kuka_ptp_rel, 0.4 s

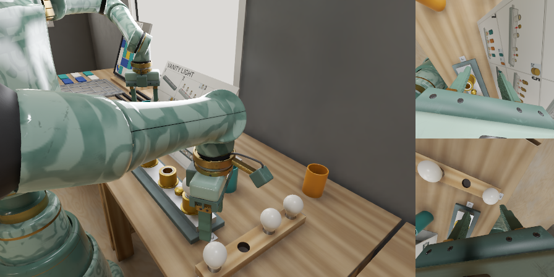R joints 80 45 -95 92 -128 90 47, 487 -252 926, 0 0 -100, -43 -90 0, 66. L joints 102 68 -123 131 96 -81 -2, 327 294 950, 1 0 -100, 100 -1 1, 61. Torso joints 391. Base. Camera 424 -615 1298, 12 87 -48, 99 -13 2

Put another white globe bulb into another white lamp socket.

R: PTP_REL {A1 -0.87, A2 0.87, A3 -0.95, A4 -2.85, A5 1.05, A6 -2.71, A7 -9.21}
